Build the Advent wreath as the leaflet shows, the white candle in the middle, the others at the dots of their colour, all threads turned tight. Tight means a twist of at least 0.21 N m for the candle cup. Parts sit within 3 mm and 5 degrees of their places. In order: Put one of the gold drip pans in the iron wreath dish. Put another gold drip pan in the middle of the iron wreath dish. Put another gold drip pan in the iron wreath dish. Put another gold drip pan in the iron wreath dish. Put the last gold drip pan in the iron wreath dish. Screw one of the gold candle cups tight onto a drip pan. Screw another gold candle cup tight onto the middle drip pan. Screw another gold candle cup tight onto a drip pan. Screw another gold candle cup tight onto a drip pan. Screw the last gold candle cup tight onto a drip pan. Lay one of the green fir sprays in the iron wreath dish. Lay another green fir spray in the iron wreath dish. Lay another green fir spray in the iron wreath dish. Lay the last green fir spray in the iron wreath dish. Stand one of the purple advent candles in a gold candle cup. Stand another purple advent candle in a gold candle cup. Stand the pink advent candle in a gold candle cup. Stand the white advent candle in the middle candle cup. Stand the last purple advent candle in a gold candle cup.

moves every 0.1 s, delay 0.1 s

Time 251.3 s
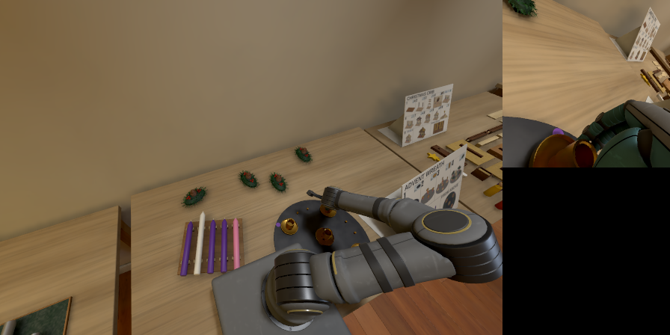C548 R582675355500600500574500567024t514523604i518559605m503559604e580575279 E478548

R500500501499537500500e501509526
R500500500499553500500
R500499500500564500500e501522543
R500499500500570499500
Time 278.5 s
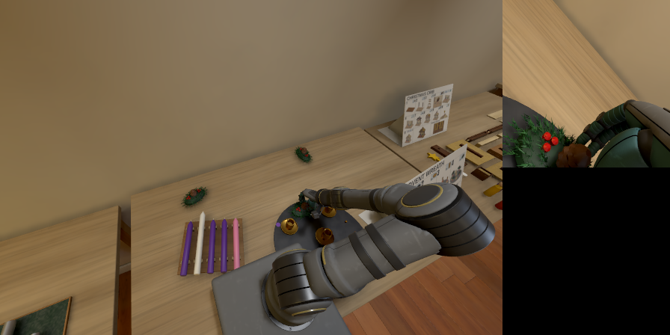C548 R557675357500600500457500591032t513518604i518563606m503561605e572567286 E478548

R500488500
R497477502t500497500i500502500m500503500
R479474508500499500500
R457479514500498500500
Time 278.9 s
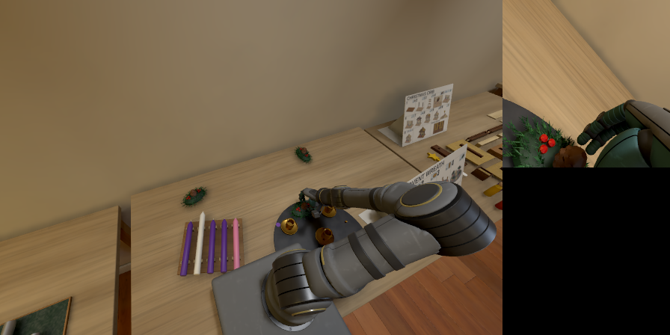C548 R557672357500600500457500591036t513515604i518564606m503563605e570564285 E478548

R436489519500496500500
R424496521500496500500
R417501520500495500500
R414502518500495500500
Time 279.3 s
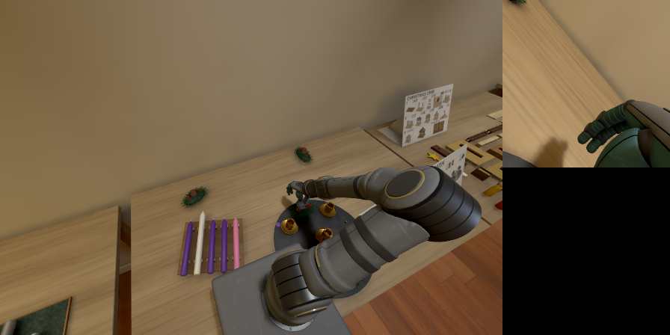C548 R541667362500600500455501589040t513513604i518565606m503566605e564560290 E478548

R413502515500495500500e483508541
R413501513500495500500
R413500511500496500500
R412499510500496501500
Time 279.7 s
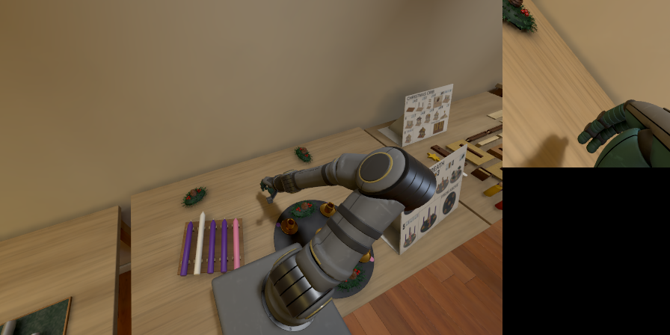C548 R514668367501600500450501587040t513513604i518565606m503566605e558562303 E478548

R412498509500496501500e462511539
R412498507500496501500e458513537
R412497506501496500500e455515534
R412496505501497500500e452517531
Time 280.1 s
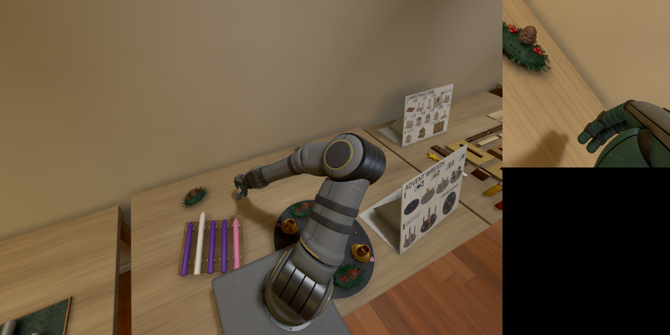C548 R487668370500600499446501584040t513513604i518565606m503566605e546565316 E478548

R412495505501497500500e451520528
R413495505e450523525
R418495505500498501500e452525522
R426497505500498501500e455526518
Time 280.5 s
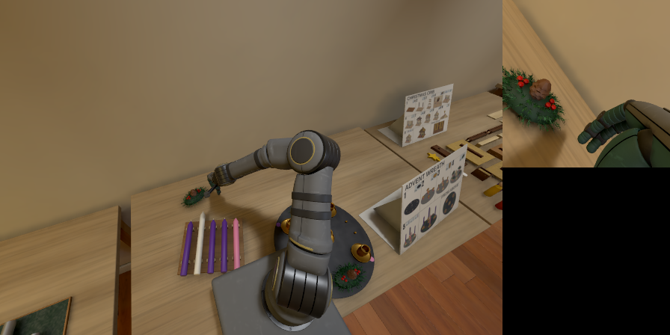C548 R459666372501600500444501583040t513513604i518565606m503566605e531571325 E478548

R442499504
R457502504
R475502503
hold
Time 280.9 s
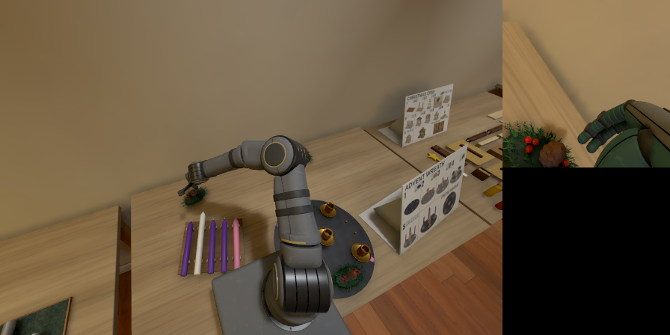C548 R438666374500600499442501582040t513513604i518565606m503566605e518578330 E478548

hold
hold
hold
hold
hold
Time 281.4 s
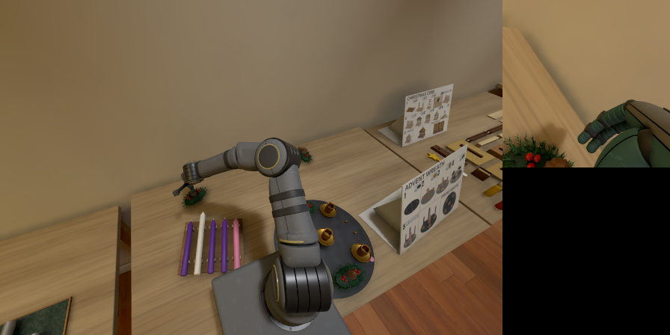C548 R435667374500600500442500582040t513513604i518565606m503566605e516580331 E478548

hold
R501499500
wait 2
R501507501
R501515502
R501523503
R501525502500499500500t500503500i500497500m500498500
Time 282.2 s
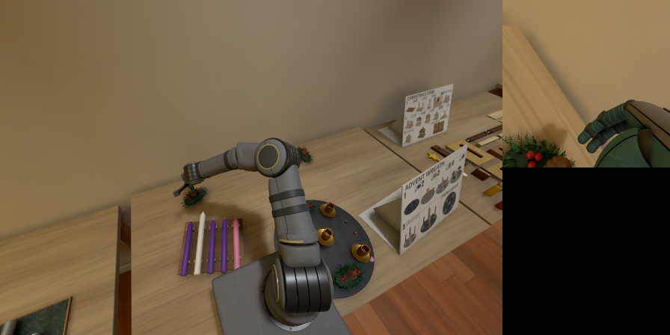C548 R435668374500600500442500582040t513513604i518565606m503566605e516581331 E478548

R501524501t500509500i500491500m500492500
R501520501t500512500i500487500m500488500
R501513500t500511500i500494500m500489500
R501507500t500503500i500494499m500495500
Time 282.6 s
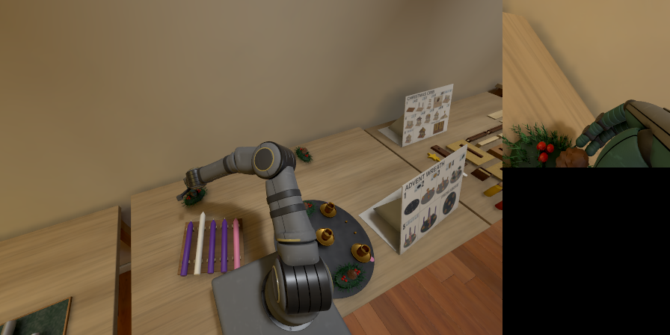C548 R435676375500600500442500581026t513520604i518558606m503559605e514585333 E478548

Ri500496499m500501500
Rt501509498i500491498m500498499
R500501500t501517494i499487496m500496498
Rt502520494i499487496m500494498
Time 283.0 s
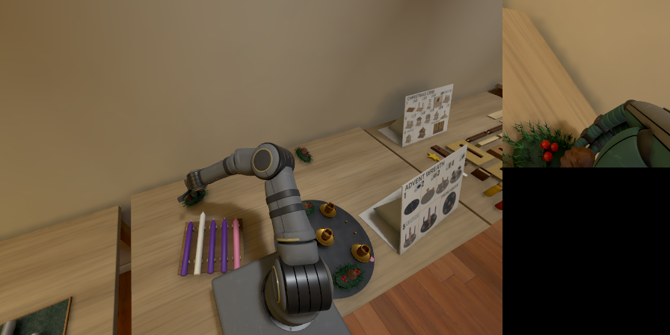C548 R436678375500600500442500581021t513522605i518555605m503556605e514586333 E478548

Rt502520493i499486495m500494498
Ri499485495
R502495500500501500500
R505485501500502500500m501494498
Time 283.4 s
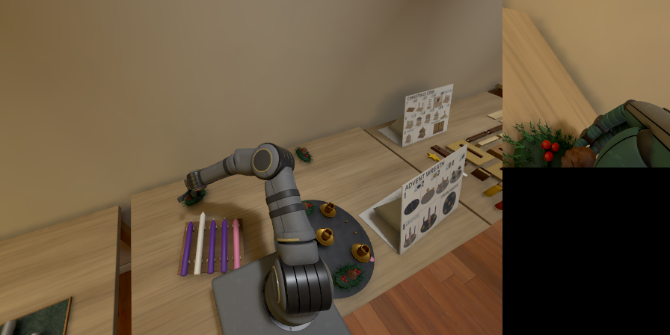C548 R435678375500600500442500581018t513524604i518554605m503554605e514586333 E478548

R517474502500508500500
R535466503500517500500e522469487
R554464504500527500500e528463482
R568464503500534500500e531459476
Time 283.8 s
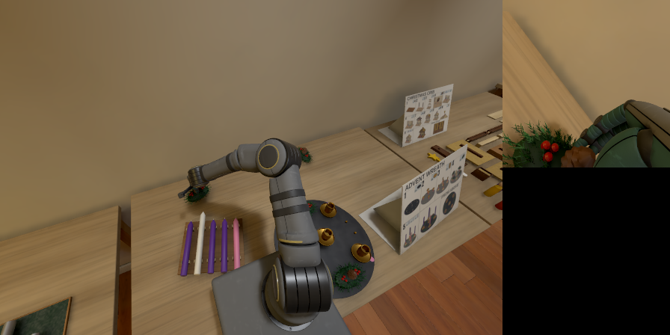C548 R442670375500600500451500587018t513524604i518554605m503554605e517580331 E478548

R575465503500538499500e529459471
R579466502500539499500
R581468501499540499500
R582470500499540499500
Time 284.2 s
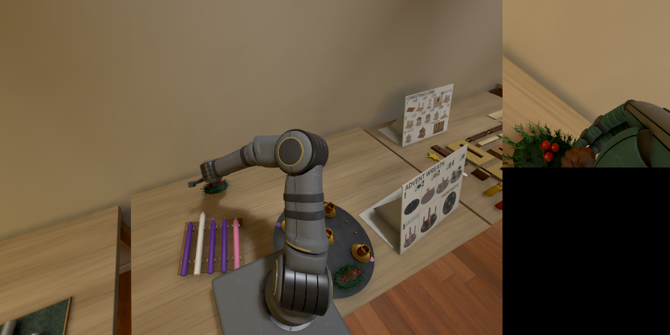C548 R464659376499600500488500599018t513524604i518554605m503554605e526567323 E478548

R582472499499540499500
R582473498500539499500
R583475496500538499500
R584477495500538499500
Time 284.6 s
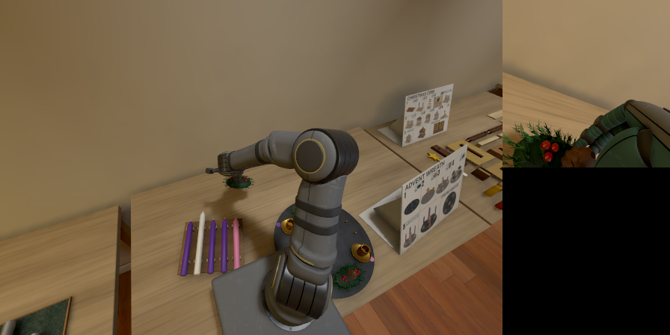C548 R490650376499600500530500595018t513524604i518554605m503554605e532557310 E478548

R585480493499537499500
R584482491499536499500e504486469
R584485489499534499500
R585488487500532499500
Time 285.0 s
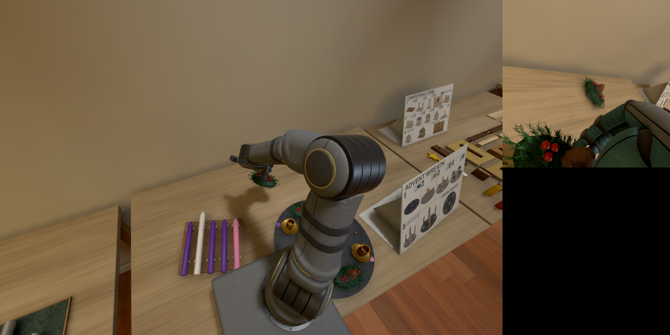C548 R516644373500600500565500576018t513524604i518554605m503554605e533551298 E478548

R585492484500530499500
R584496482500528499500
R583501479500526500500
R582506476500524500500
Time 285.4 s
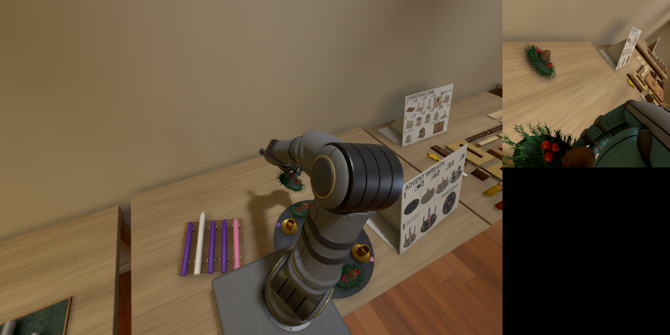C548 R543642368500600500586500551018t513524604i518554605m503554605e533548291 E478548

R580511473500521500500
R578516471500518499500
R575523468499515499500
R572528466499512499500
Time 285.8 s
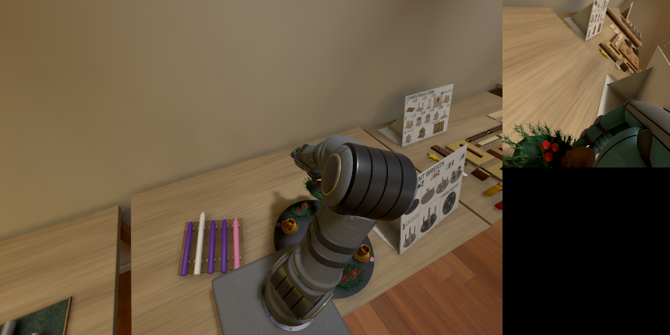C548 R568645360500600500595500531018t513524604i518554605m503554605e536548289 E478548

R568534463500509499500
R564539461500506500500e535512503
R557542461500504500500
R548543463
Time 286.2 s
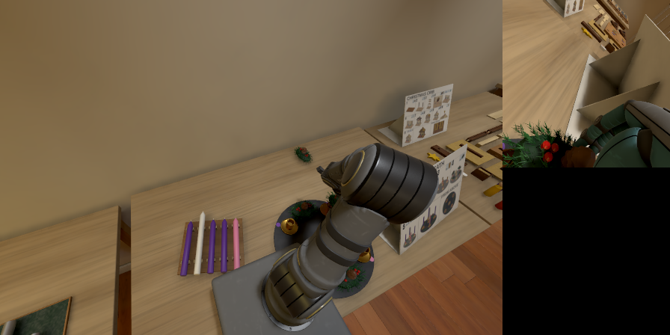C548 R590656348500600500598500521018t513524604i518554605m503554605e545551291 E478548

R537539470
R525532477
R515522485
R507513492
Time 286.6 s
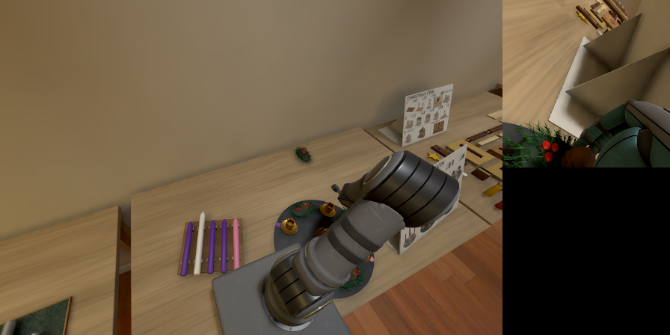C548 R601668339500600499598500520018t513524604i518554605m503554605e555556292 E478548

hold
hold
hold
hold
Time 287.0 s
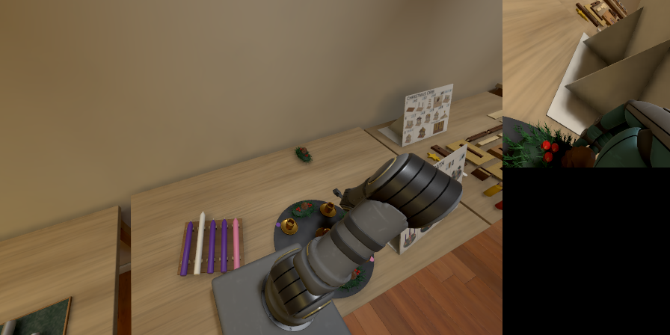C548 R602670337500600500598500520018t513524604i518554605m503554605e558557292 E478548

R500499501
hold
R500500502500501500500
R499502503500503500500
R499504503500504500500
R499506503
R499507502
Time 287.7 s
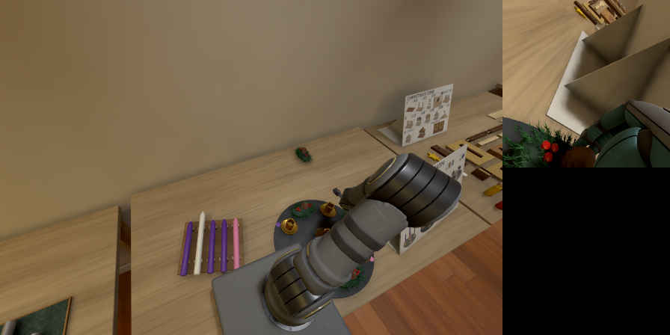C548 R602671338500600500598500518018t513524604i518554605m503554605e558558293 E478548

R500507501
R500507501
R500507501
R499507501
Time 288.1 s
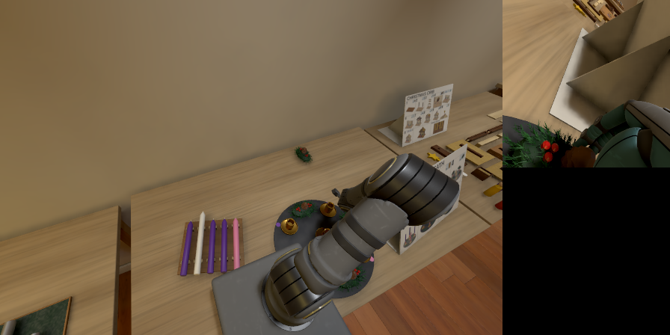C548 R602673338500600500599500516018t513524604i518554605m503554605e560559294 E478548

R499508500
hold
R500503500
hold
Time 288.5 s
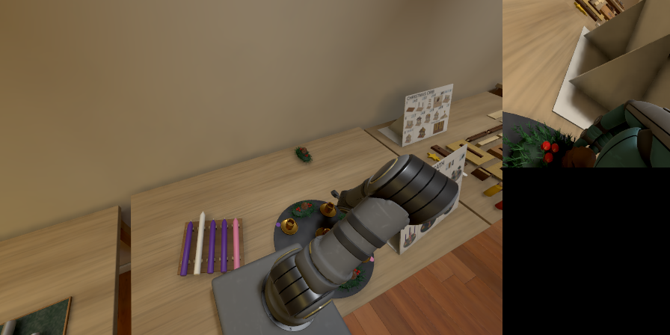C548 R602675338500600500599500516018t512523604i518554605m503554605e561561295 E478548

hold
Rt503516495i499489496m500495498
R500501500t501506499i500496499m500498500
R500500500t500499500i500501500m500501500
Ri500502500m500502500
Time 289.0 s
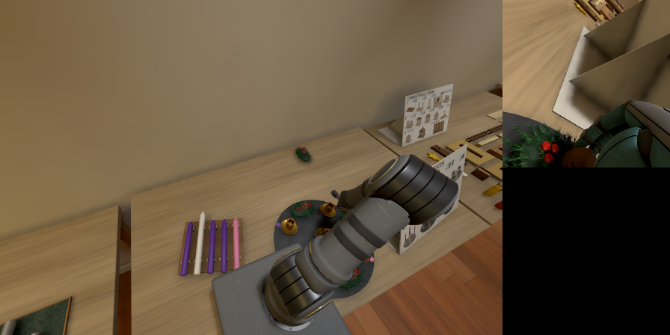C548 R603675338500600500599500516020t512522604i518554605m503554605e562561295 E478548

Rt500499500i500502500m500502500
Rt500499500i500502500m500503500
Rt500495500i500506500m500505500
R500499501t500492500i500508500m500507500
Rt500494500
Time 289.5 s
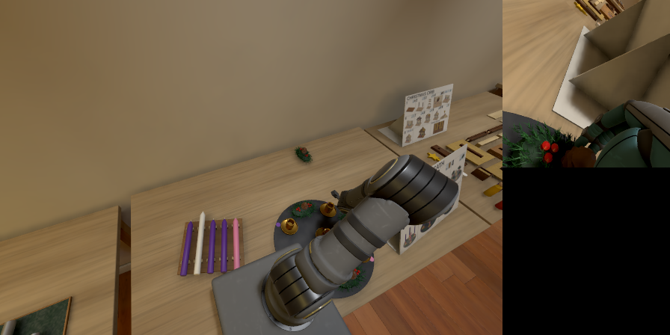C548 R602675338500600500599500516028t512519604i518559605m503559605e561561295 E478548

Rt501498500
Ri500501500
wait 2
R498500500
hold
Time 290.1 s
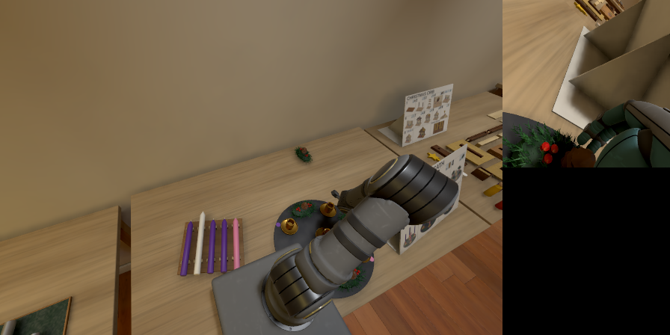C548 R603675338500600500599500516036t513515604i518564605m503563605e561561295 E478548

hold
hold
hold
R500488501
R498477504t500498500i500502500m500502500e486487491
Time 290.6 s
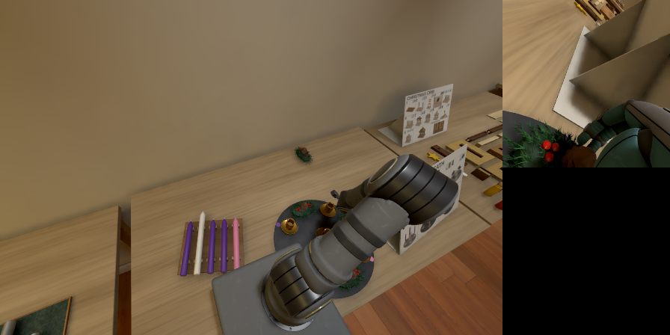C548 R602675338500600500599500516036t513515604i518564605m503563605e561561295 E478548

R488471517e481486495
R476474533500501500500e483491503
R467481553e490501516
R464489566500500500500e499511526
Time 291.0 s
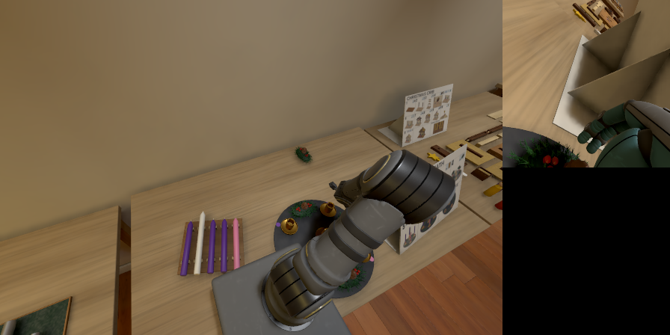C548 R598667344500600500599500516039t513514604i518566605m503565605e557557294 E478548

R465494575500498500500
R467497579500497500500
R469497581500495500500
R470497581500493500500
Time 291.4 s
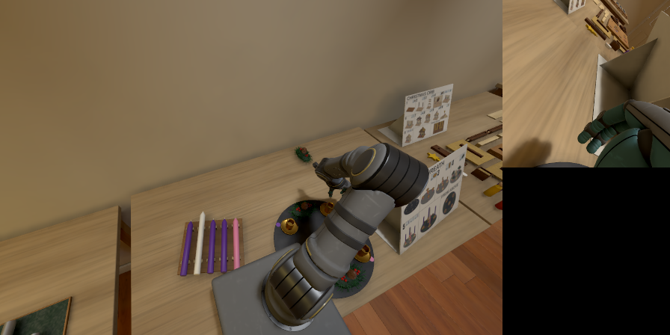C548 R588665367500600500598500517039t513513604i518566605m503565605e557561303 E478548

R471497581500491500500
R471496581500490500500
R470496581501488500500
R469496581501486500500
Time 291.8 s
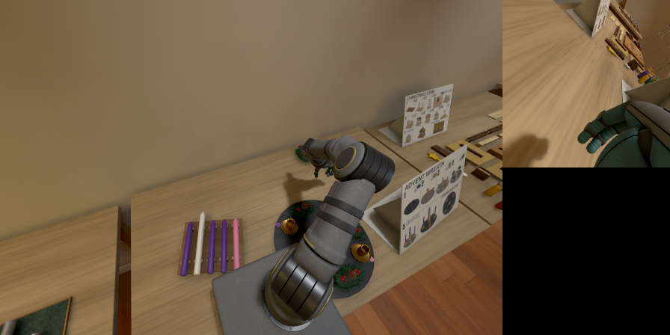C548 R579664392500600499596500526040t513513604i518566605m503565605e557572316 E478548

R467496579501484500500
R464496577501482500500
R462497568501481499500
R461498558502481499500
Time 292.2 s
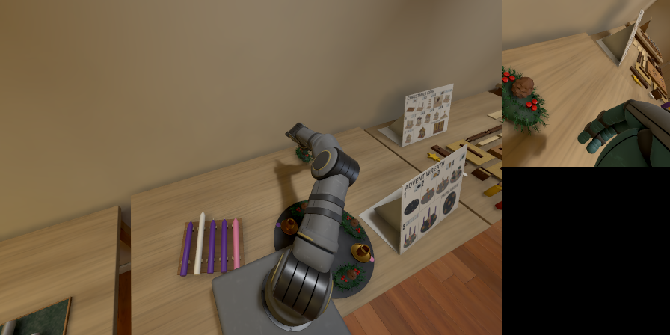C548 R568663417499600498591501542040t513513604i518566605m503565605e551587329 E478548

R466501542502484499500
R472503529502488499500
R482503516501492500500
hold
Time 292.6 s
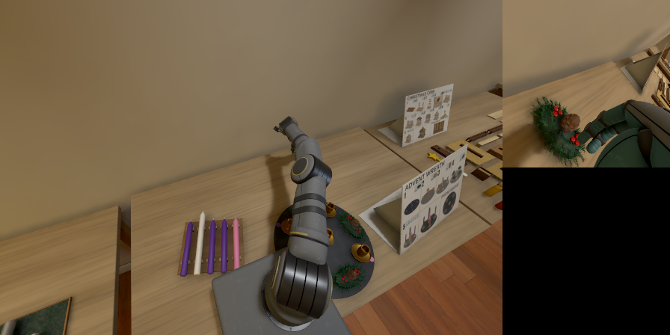C548 R557663430500600499582500557040t513513604i518566605m503565605e541600336 E478548

R497500503
hold
hold
hold
B500496501
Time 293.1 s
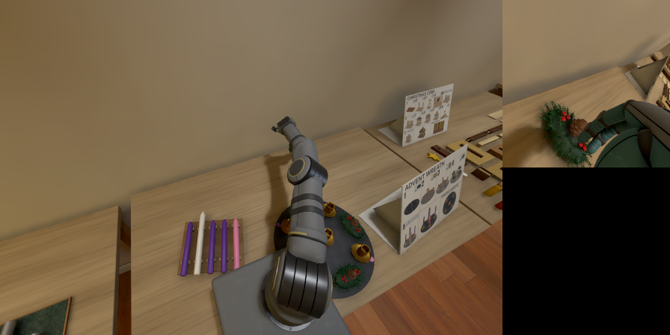C548 R556664432500600499581501559040t513513604i518566605m503565605e539602337 E478548

B501483503
B501467507
R504501502500500500500 B502455509
B502451510
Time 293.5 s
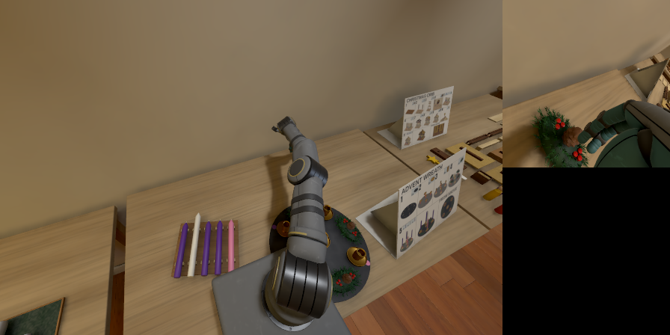C548 R556663432500600500581500559040t513513604i518566605m503565605e538602336 E478548

B502455509
B501468507
B501485503
hold
